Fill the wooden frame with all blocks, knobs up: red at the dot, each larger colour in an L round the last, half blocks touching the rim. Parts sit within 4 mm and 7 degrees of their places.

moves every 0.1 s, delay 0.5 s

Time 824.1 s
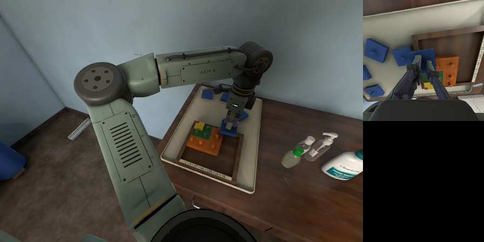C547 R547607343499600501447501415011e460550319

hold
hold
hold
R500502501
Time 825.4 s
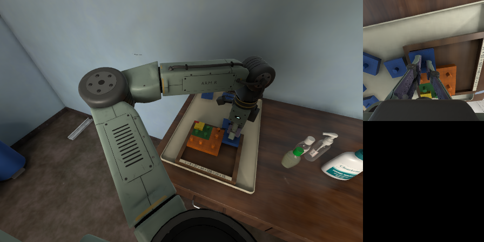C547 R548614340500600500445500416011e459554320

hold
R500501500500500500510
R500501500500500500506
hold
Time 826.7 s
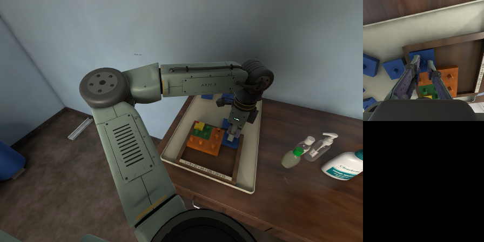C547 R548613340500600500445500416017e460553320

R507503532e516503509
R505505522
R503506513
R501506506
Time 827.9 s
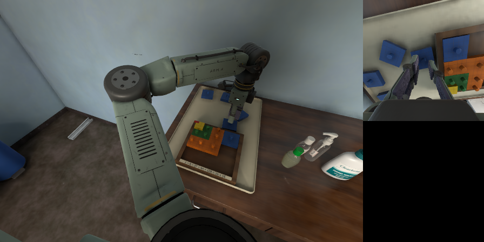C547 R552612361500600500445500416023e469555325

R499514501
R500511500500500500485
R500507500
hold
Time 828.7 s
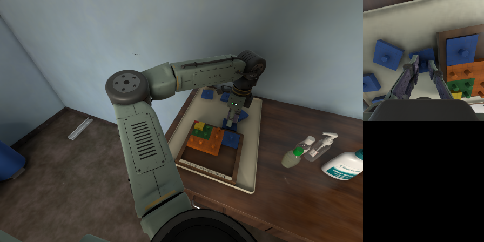C547 R552619361500600500446500416018e469559326

R500500500500500500504
hold
hold
R500492500e501493499
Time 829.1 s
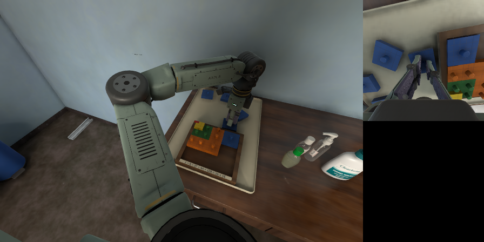C547 R552619361500600500446500416011e469559326

R499482499e502488498
R498474496e500486496
R497472490500501500500e497485494
R494479476e489488491
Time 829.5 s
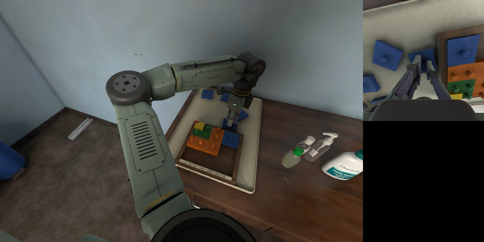C547 R552619361500600500446500416011e469559326

R491488462499502501500e484491489
R488496453499503500500e479494486
R487499449499503500500e476496484
R487501451499502500500e479497485
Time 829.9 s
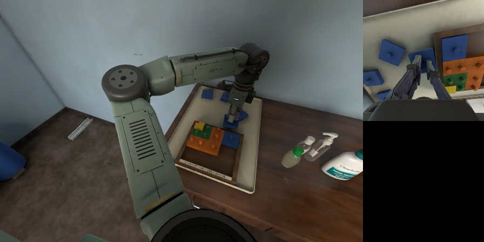C547 R551609359500600500445501416011e468553324

R489502458499502500500e483499488
R492505469499502500500e488501492
R495509481
R498510491
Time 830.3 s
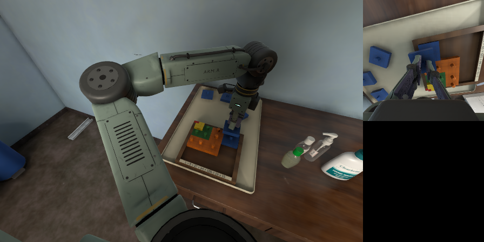C547 R546606340500600501442501418011e459550318

R500508498
R500505500
hold
hold
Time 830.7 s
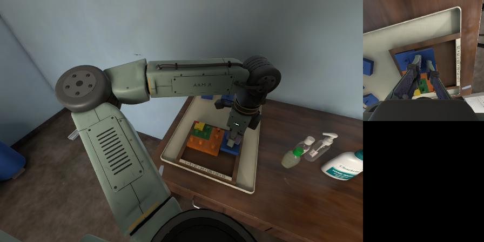C547 R542608326500600501441501420011e453550314

R500500500
hold
hold
R500502501
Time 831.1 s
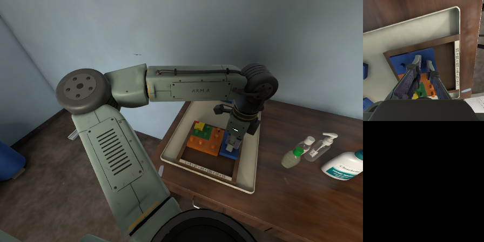C547 R542610325500600500441500420011e453552314

R500505501
R499506501
R498506502
R499507502
R500508501
R500507500
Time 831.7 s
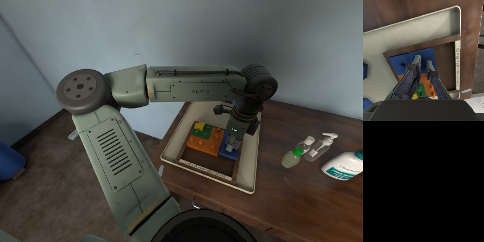C547 R542612326500600500441500420011e453552314

R500505500
R500503500
hold
hold
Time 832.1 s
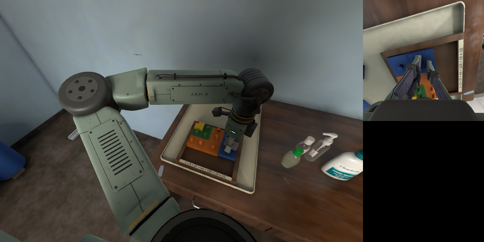C547 R542615326500600500441500420011e452554315

R500500500500500500510
R500500500500500500506
hold
hold
R500496500
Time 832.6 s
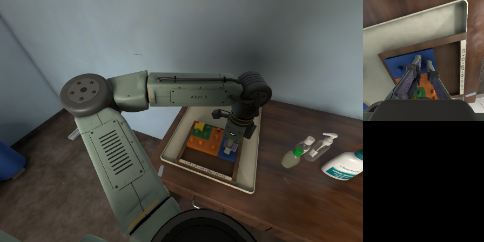C547 R542616326500600500441500420011e452555315

R500490500e502492498
R501486502e503490498
R503485505
R507489513500500500506
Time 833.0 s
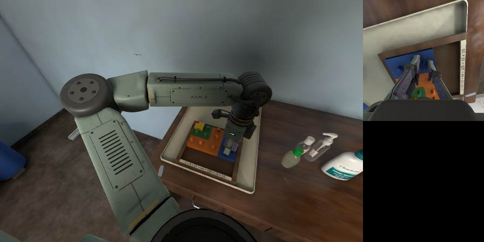C547 R542616326500600500441500420017e452555315

R512496526
R517500536e522501515
R520500543e526501517
R521500545e530503518
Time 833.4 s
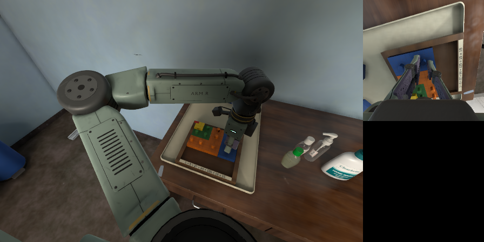C547 R542611327500600500441500420017e453552315

R522500547e531504517
R522501547501501500500e532504516
R523500548e535505516
R522500546e535505514
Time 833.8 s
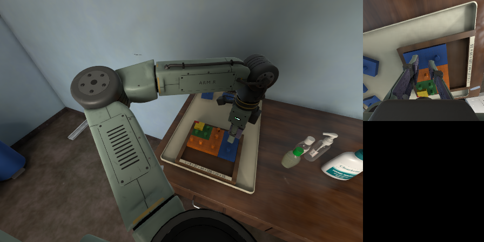C547 R548609339500600500441500420023e462552320

R519501541e533505511
R515503532e526505508
R511506522e517505505
R506506512
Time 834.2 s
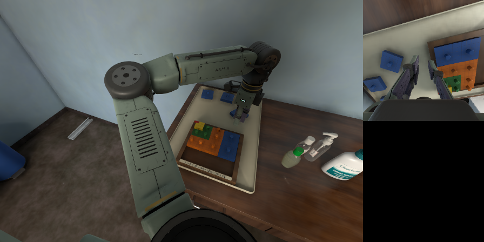C547 R558610360500600499440499420023e477554328

R502506505
R500504501
hold
R500501500
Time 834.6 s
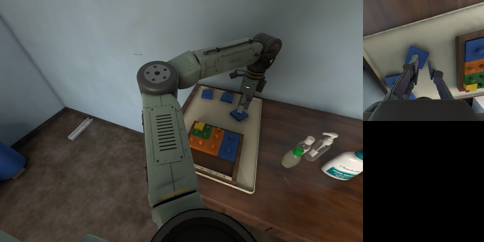C547 R566610376499600499440499420023e489557332

hold
hold
hold
R500507500
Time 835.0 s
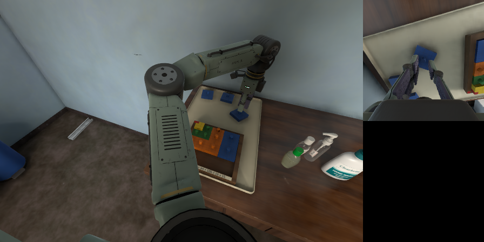C547 R567613378500600500440500420023e489558332

R500513501
R500514501
R500511500500500500485
R500507499
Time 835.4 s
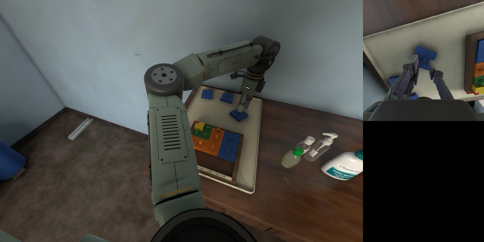C547 R567613378500600500440500420023e489558332

R500503500
hold
hold
hold
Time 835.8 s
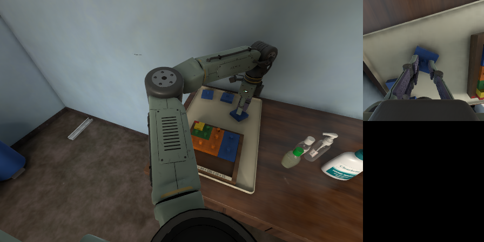C547 R567618378500600500440500420022e489561333

R500500500500500500496
R500500500500500500504
hold
hold
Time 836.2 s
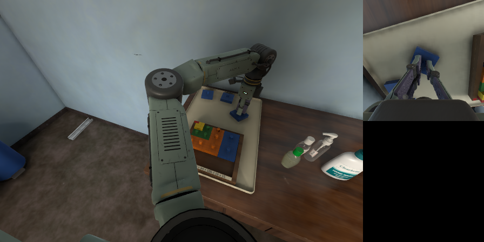C547 R567619378500600500440500420011e489561333

R497493497500499500500
R493484493500497500500e492489496
R483475484500494500500e479482491
R474471475500492500500e469481487
R467477468499489500500e461484483
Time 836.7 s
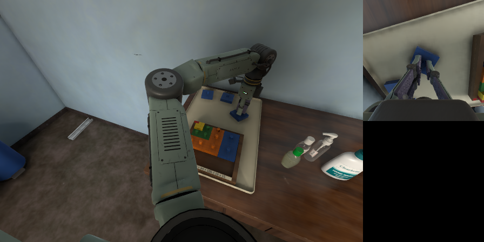C547 R567619378500600500440500420011e489561333

R464487465499488500500e457489480
R462494464499487500500e456491477
R462498464498487500500e458493475
R462500463498487500500e460495473
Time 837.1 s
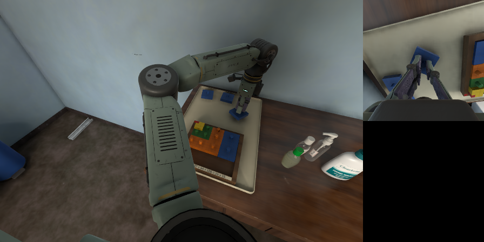C547 R561611373500600501445501416011e480555329

R462500463499487500500e461495470
R462500463499487501500e462495467
R462500463499487501500e463496464
R461501463499487500500e464499460
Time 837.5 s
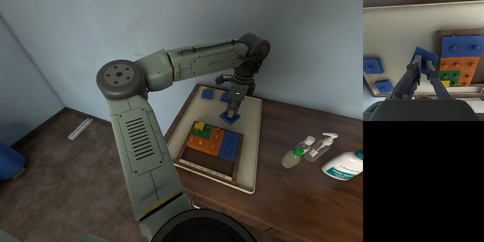C547 R545606358500600501462501408011e461550319

R462500464499488500500e466499457
R468501469499489500500e473500461
R472502473499490500500e478502465
R481505482499494500500e485504476
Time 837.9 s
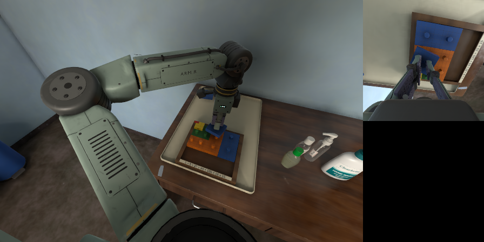C547 R529606342500600501480501402011e443548305

R489509489499497500500
R495509495499498501500
R499507499
R500504501
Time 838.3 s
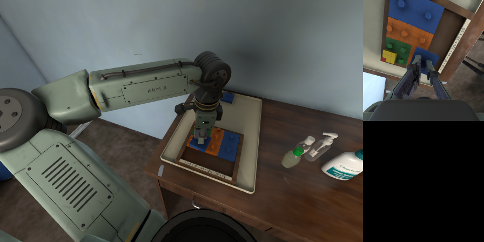C547 R513606327500600501498501400011e430548287

R500502500
R500501500
hold
hold
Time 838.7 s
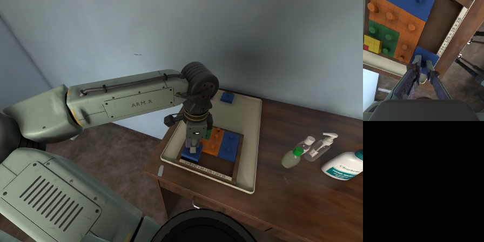C547 R509609323500600500503500400011e428550284

hold
R500503501
R500505501
R500506502
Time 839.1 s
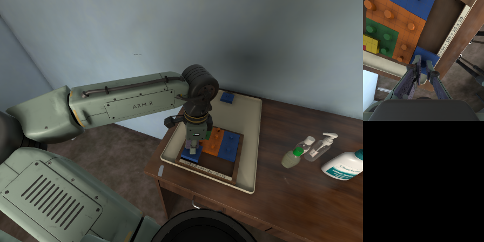C547 R509610323500600500503500400011e428550284

R500506502
R500507501
R499508500
R499507501
R499505501
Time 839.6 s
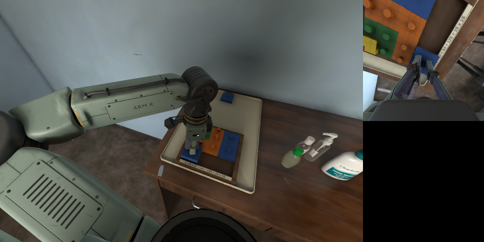C547 R509612324500600500503500400011e428551285

hold
R500501500
hold
hold
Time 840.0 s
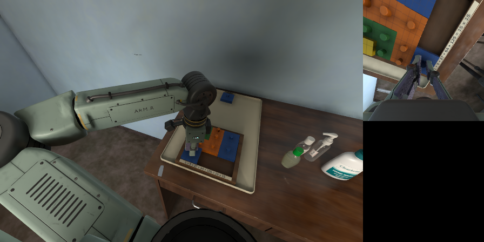C547 R509616324500600500503500400011e428553285

R500501500500499500510
R500501500500499500506
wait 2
R500496500
R500489500e499493496
R501485502e501491498
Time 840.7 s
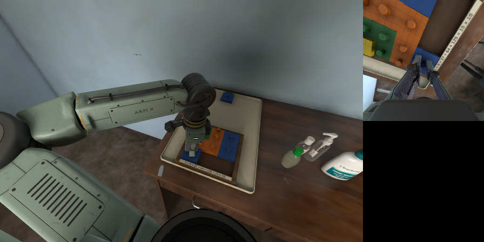C547 R509616324500600500504500400013e428553285

R503485506e504492503
R509490515500500500506e509495514
R517495528e517496527
R523499539e524496536
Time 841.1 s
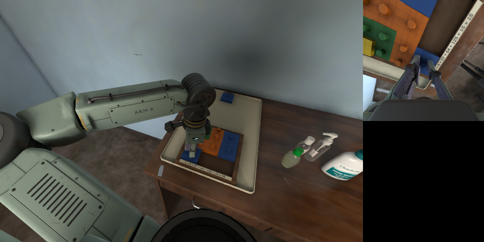C547 R509615324500600500504500400017e428552285

R526501544e528497538
R527500546e530500537
R528500546e532502536
R528500548e534503534
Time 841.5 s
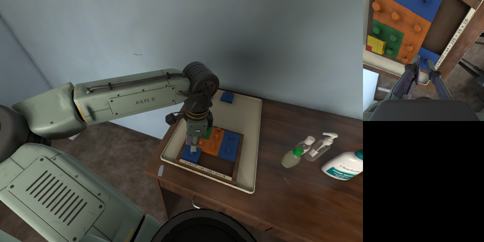C547 R512609329500600500504500400018e432549291

R527500547e535504531
R528500546e536507529
R528501547e539506527
R528501548e542506525
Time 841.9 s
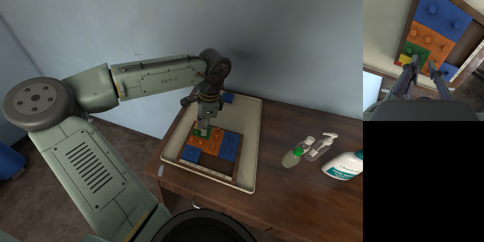C547 R523609349500600499504499400023e446549308

R528500548e544507523
R528500548e547509521
R528501547e551509518
R527501546e555509515
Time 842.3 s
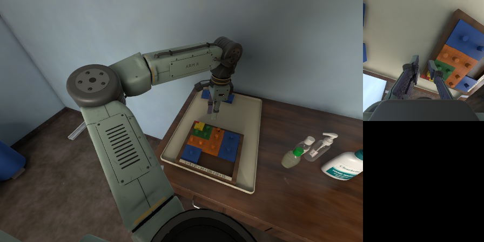C547 R536609369500600499504499400023e463552321

R526501544e559509511
R520503535
R514505525
R508506515
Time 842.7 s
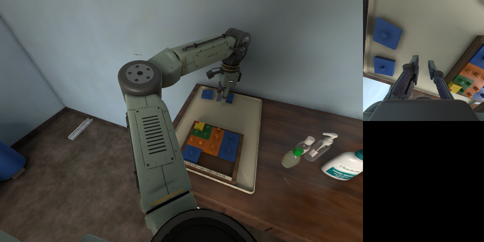C547 R548609390500600499504499400023e485555331

R503507507
R500505503
hold
R500501500
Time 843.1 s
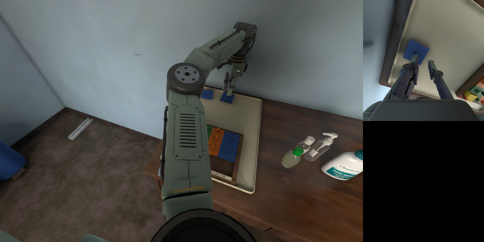C547 R558610406500600499504499400023e509559334

hold
hold
hold
R500507500
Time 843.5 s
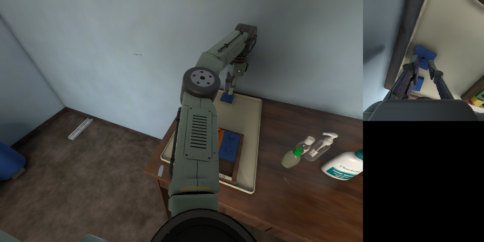C547 R560612409500600500504500400023e511561334

R500514500500501500500
R500515500
R500511500500500500485
R500506500
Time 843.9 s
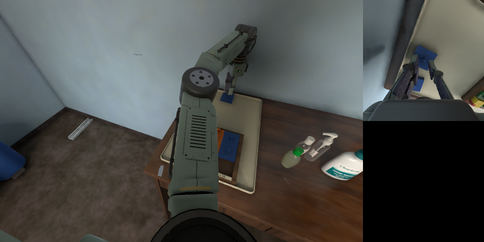C547 R560613409500600500504500400023e511561334

R500503500
hold
hold
R498492496
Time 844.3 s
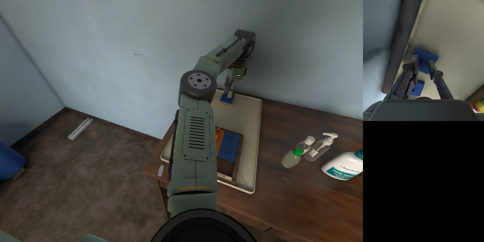C547 R560618409500600500503500400021e510564335

R496483489500500500496
R490473476e465479495
R485471463e451474490
R481478454e446478487
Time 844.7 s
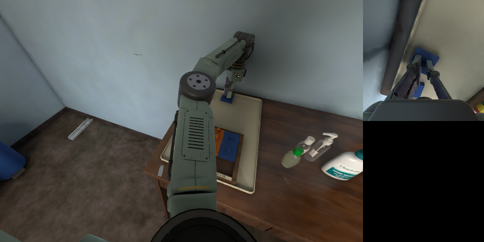C547 R560619409500600500504500400011e509564335

R480488450499499499500e447485485
R479496449e451489483
R479499448498499500500e456491482
R479499448e459492480
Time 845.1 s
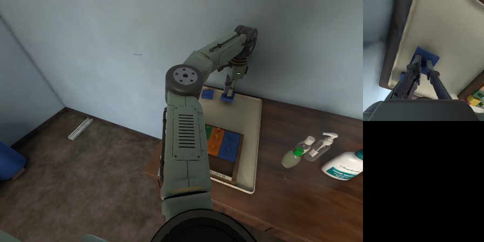C547 R556609399500600501504501400011e495556333

R480500449e463493479
R479501447e465493477
R480500448499499500500e467494476
R480500449
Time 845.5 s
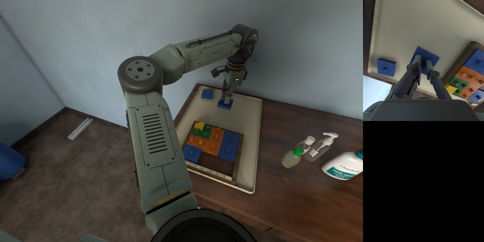C547 R547606377500600502505502400011e472550325

R479500448498499500500e468511479
R479500448e469515479
R480500451e473507476
R481500453e476501474
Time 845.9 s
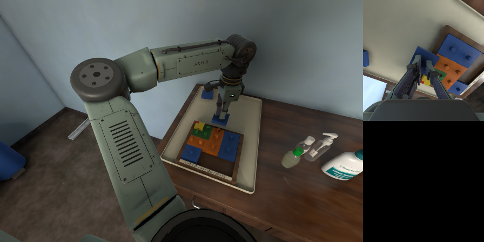C547 R538606354500600502506501400011e456547315

R484501459499499501500
R488505470
R493508482
R497509492
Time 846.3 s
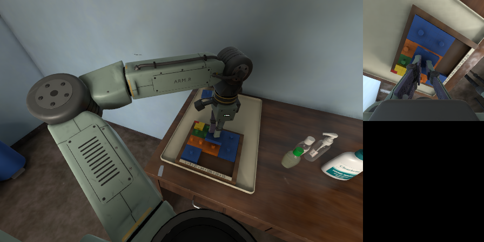C547 R528606331501600501506501400011e442550304

R499508497
R500505500
hold
R500501500
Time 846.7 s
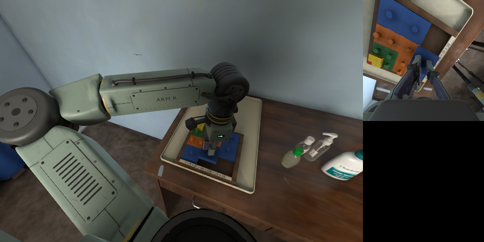C547 R523608318500600500507500400011e435551297

hold
hold
hold
R500502500
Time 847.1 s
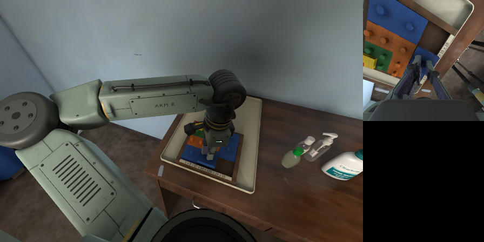C547 R523610318500600500507500400011e435553297

R500504501
R500506501
R500506502
R500507502
R499508501e499501499
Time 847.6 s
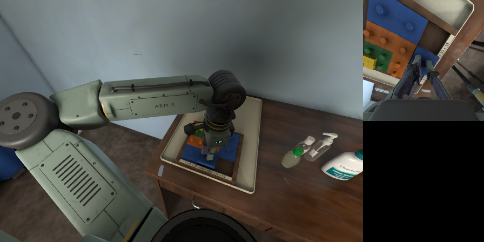C547 R523611318500600500507500400011e435553297

R499507500e498500498
R499504500
hold
R500501500
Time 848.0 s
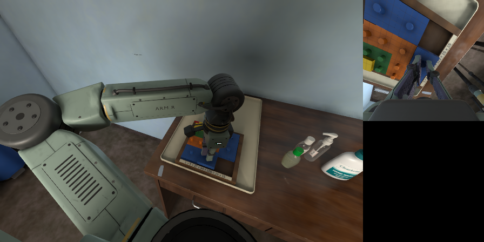C547 R523614318500600500507500400011e435554297

hold
hold
R500501500500500500510
R500501500500500500506
